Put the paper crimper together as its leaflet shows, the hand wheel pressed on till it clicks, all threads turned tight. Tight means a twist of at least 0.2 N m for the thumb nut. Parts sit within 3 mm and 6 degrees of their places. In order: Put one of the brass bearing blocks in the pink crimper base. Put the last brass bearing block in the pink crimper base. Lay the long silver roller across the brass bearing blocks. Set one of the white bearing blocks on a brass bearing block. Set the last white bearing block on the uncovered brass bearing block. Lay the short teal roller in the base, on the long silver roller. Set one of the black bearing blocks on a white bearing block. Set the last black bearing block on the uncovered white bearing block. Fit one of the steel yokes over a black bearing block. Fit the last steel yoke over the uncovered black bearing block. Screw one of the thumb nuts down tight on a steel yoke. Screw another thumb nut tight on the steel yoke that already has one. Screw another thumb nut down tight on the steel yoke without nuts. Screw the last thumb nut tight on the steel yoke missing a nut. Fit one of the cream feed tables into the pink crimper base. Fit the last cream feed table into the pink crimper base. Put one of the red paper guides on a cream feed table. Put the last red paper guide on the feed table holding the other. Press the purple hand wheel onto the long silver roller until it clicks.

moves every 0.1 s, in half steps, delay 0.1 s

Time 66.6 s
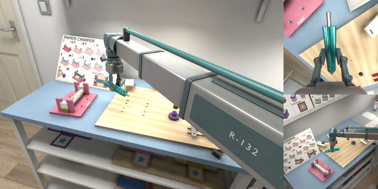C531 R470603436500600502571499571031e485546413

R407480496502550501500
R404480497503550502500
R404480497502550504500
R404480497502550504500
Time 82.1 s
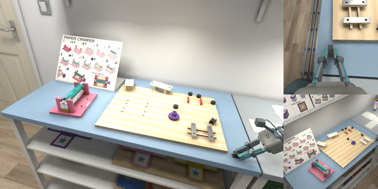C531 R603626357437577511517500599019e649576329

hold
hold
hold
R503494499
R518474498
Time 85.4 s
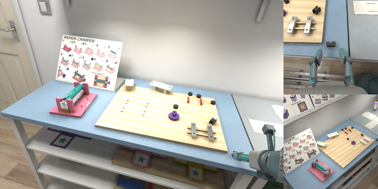C531 R598619346512571570599500483051e611572292

hold
R502516516500502500500
R505530532500504500500
R506542542
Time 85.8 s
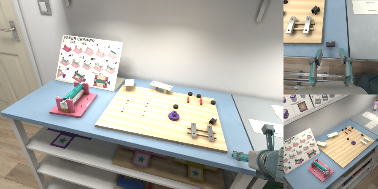C531 R599620348513571570598500482051e611574294

R506542542
R506530530
R502518518
R502508508
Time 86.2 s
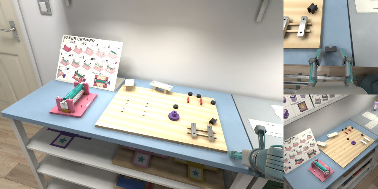C531 R600626354514571569598500481051e610579299

hold
hold
R500500500500500500460
R500500500500500500460
R500500500500500500460
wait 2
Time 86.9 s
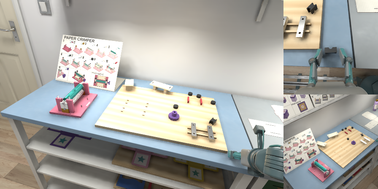C531 R600626354514571569598500481051e610579300

hold
R500500500500500500460
R500500500500500500464
hold
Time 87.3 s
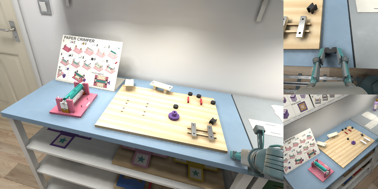C531 R600626354514571569598500481035e610579300

hold
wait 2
R502488501492502504500
R501476503483504508500
R502474504470506513500
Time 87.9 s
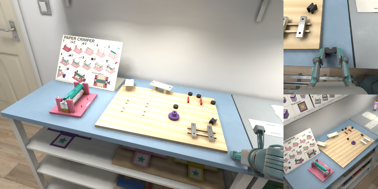C531 R600626354513572568598500481035e611577301

R501480506461508515500
R501488506457510517500
R501492506455510518500
R503494507454510520500
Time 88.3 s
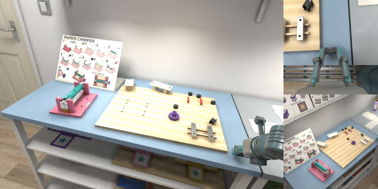C531 R600622355509586551597504475035e613568311

R503494507454510520500
R501494506454510520500
R501496506455510518500
R501498506455510518500
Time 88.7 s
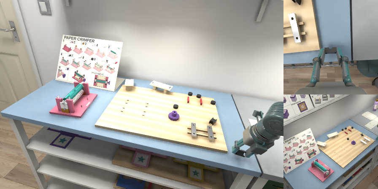C531 R600622356501597526594508468035e617563324

R503498507454510520500
R503500507454510520500
R503500507454510520500
R501502506455510518500
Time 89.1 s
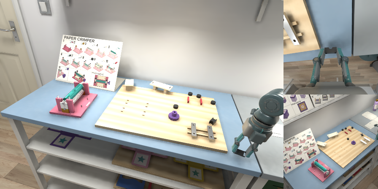C531 R601621357491600500591509460035e621562339

R501502506455510518500
R503502507454510520500
R503504507454510520500
R503504507454510520500
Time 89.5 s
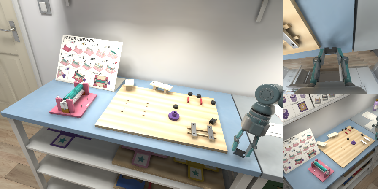C531 R601622358479595475588507453035e626565352

R503506507455510518500
R504506508455510518500
R503508507455510518500
R503516507461508515500
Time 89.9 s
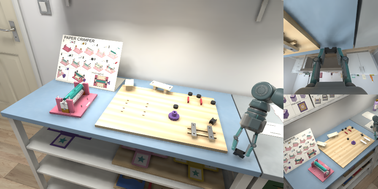C531 R602623359467582454584503446035e632573365

R501520506471506512500
R501518503481504507500
hold
R500504500
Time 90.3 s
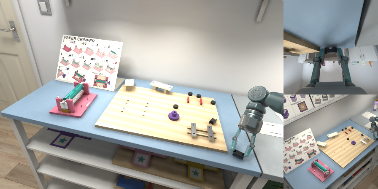C531 R602625360460571442582500443035e634580371

hold
hold
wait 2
R500504500
R500506500
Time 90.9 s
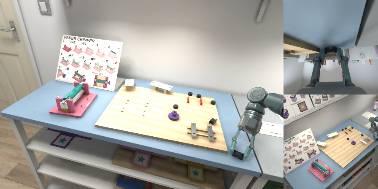C531 R602626360460571442582499443035e634580371

hold
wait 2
R500500500500500500516
hold
hold
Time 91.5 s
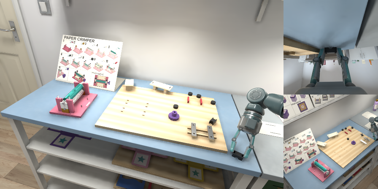C531 R602626360460571442582499443035e634581371

hold
hold
hold
R503496502
R512478518
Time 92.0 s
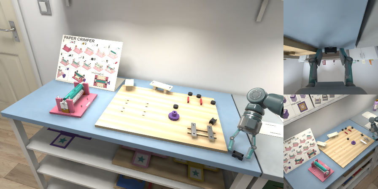C531 R602626360460571442582499443051e634581371

R521458530502498501488
R518458527508488503500
R510468514515474503500
R501484498519464503500
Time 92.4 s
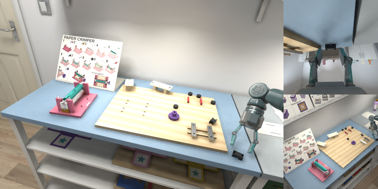C531 R605621364461572442584501446042e636575374

R497490493524460504500
R497492493524460504500
R496494492524460504500
R496494492524458504500
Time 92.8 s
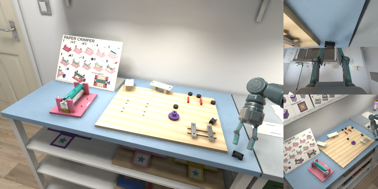C531 R604619363471578444593508464039e631571372

R496496492523458505500
R497494493523458505500
R497494493524460504500
R496494495524460504500
